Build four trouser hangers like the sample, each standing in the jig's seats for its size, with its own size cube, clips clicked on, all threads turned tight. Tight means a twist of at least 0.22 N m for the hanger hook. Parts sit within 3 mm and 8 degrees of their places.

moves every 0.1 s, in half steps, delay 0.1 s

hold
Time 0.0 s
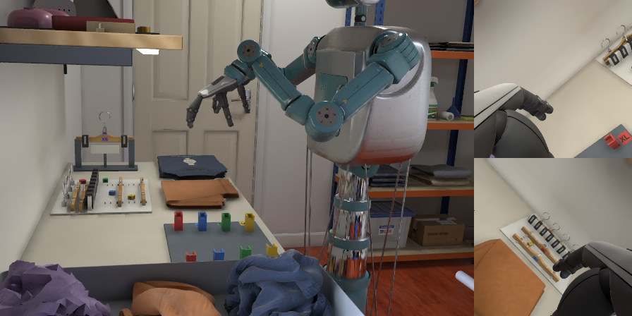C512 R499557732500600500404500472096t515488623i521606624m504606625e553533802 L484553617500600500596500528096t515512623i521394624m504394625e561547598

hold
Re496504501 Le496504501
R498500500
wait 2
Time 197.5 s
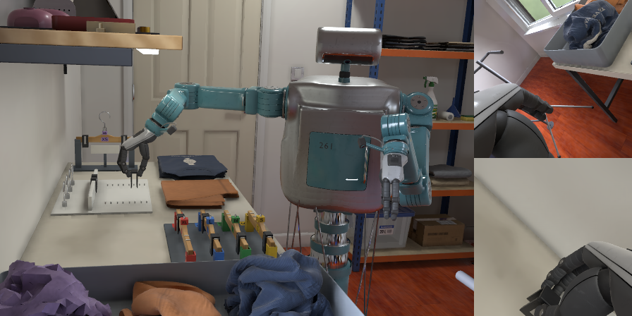C512 R429596634499600500402499479016t515531624i523563625m507563625e458544714 L600596567500600500517500598096t515512623i521394624m504394625e638600626

R599502439502502498500e493500426
R602502445e494498424
R604502448e498496422
R607504454
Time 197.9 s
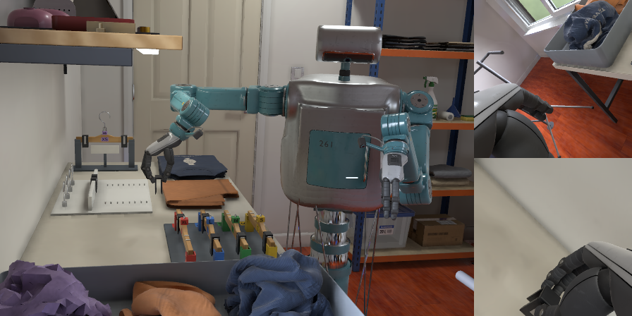C512 R450597621500600501402500480016t515531624i523563625m507563625e456544700 L600595567500600500517500598096t515512623i521394624m504394625e639599627

R610502458
R611502466
R611500470
R614502477t500509498m499495499
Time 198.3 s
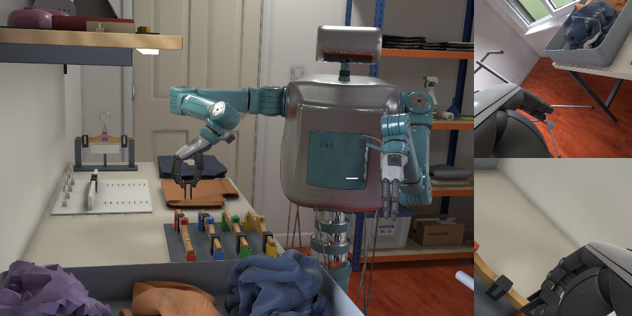C512 R472597613499600500402500480016t515531624i523563625m507563625e458545682 L600596567500600500517500598096t515512623i521394624m504394625e639599627

R617502481e533492409
R618502489e541474408
R616504495e553462407
R614510506e559458412
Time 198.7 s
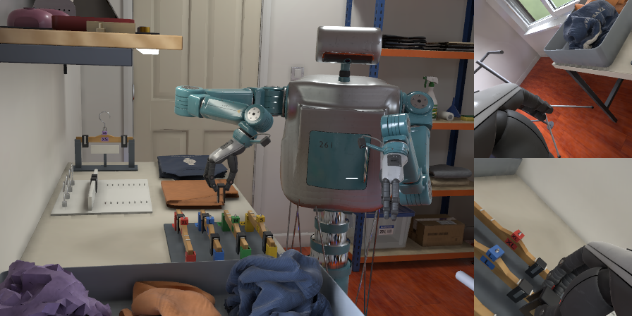C512 R497597610500600500402500479016t515531624i523563625m506563625e465543663 L600596567500600500517500598096t515512623i521394624m504394625e639599627

R606520511e568460417
R580534508e562468434
R551542502e549480454
R522532501e525492477
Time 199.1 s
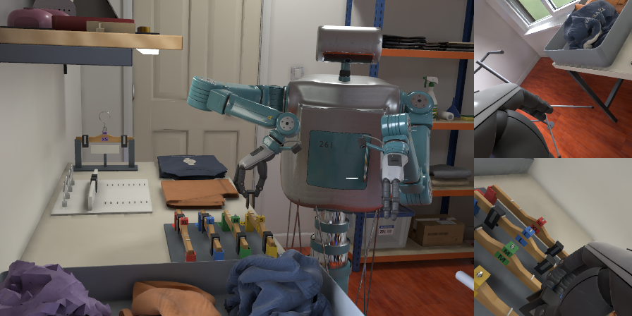C512 R516603611499600501402499479016t515531624i523563625m506563625e478535646 L600596567500600500517500598096t515512623i521394624m504394625e639599627

hold
R500502500500500500500
hold
hold
R500500500500498500500
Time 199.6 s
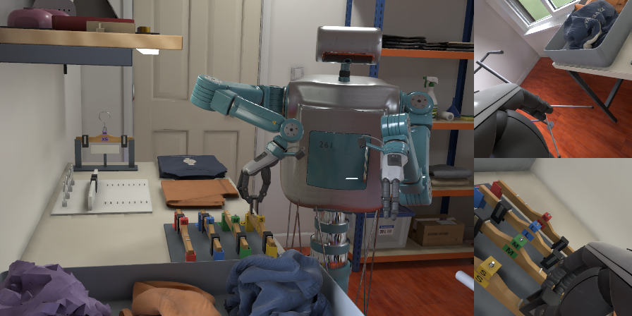C512 R518606611499600501402500479016t515531624i523563625m506563625e481534643 L600596567500600500517500598096t515512623i521394624m504394625e639599627

R500500500500492500500
R500502500500492502500
R500506498
R500508498
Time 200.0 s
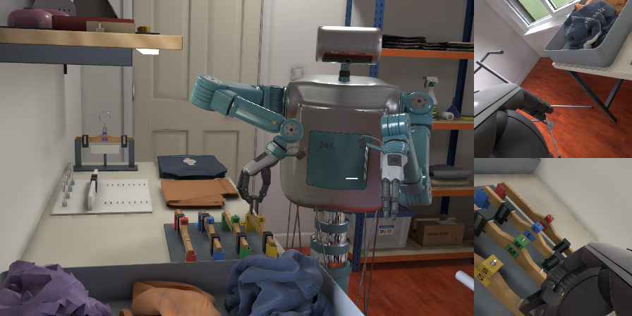C512 R518606611499600501403499476016t515531624i523563625m506563625e481534643 L600596567500600500517500598096t515512623i521394624m504394625e639599627

R500510500
R500510500
R500508500
R500506500
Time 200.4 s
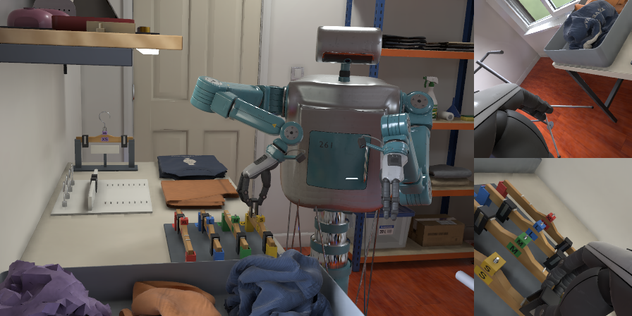C512 R518608611499600501403499476016t515531624i523563625m506563625e481535643 L600596567500600500517500598096t515512623i521394624m504394625e639599627

hold
hold
Rt499509497
hold
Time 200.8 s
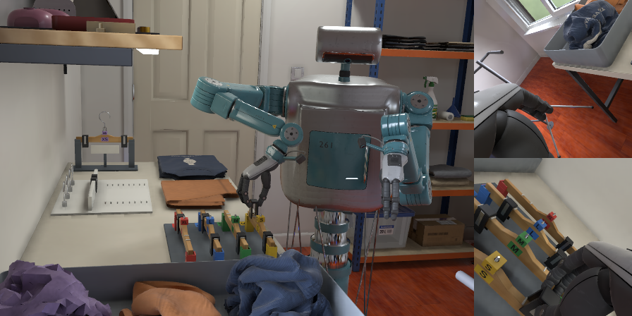C512 R518609611499600501403499476016t515531624i523563625m506563626e481536643 L600596567500600500517500598096t515512623i521394624m504394625e639599627

R500504500t500513496i500494498m500494497
R500520500t502524491i499489496m500488495
R500538500t504535484i498483493m499482491
R498544502t504535483
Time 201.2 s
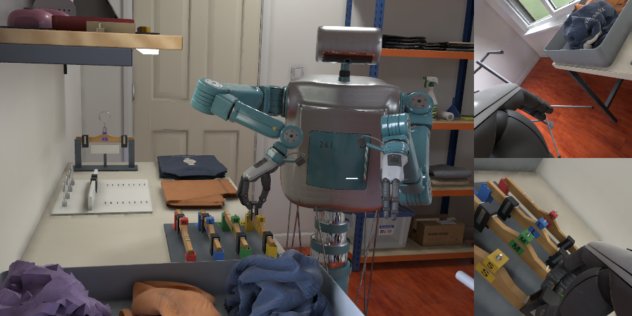C512 R518611611498600501403499476015t514532624i524562625m506562625e481537642 L600596567500600500517500598096t515512623i521394624m504394625e639599627

R498542502500498498500t504535483i497483493m499482491
R500534500
R500526500
R500522500
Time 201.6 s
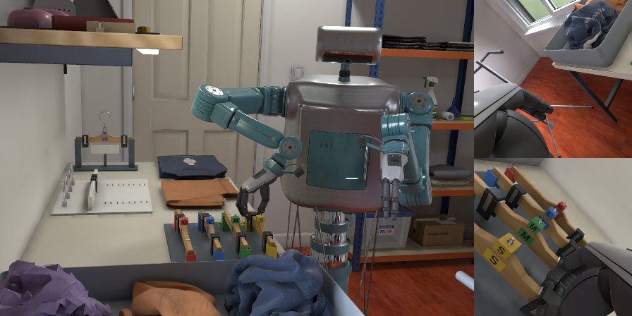C512 R518619611499600501403499475014t514533624i524562625m506562625e482542641 L600595567500600500517500598096t515512623i521394624m504394625e639599627

R500526500
R500528500t505536483i497483494e505508495
R500528502
R500528502
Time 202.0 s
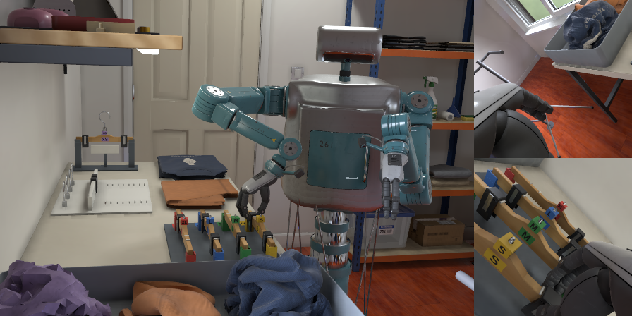C512 R518619611499600500403499475014t514533624i523562624m506562624e482542641 L600595567500600500517500598096t515512623i521394624m504394625e639599627

hold
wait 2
R500512502t505530487i498486495m499485494
R500498502t503520493i499491497m499490496
R500496500502500500500t501507498i500497499m500496499
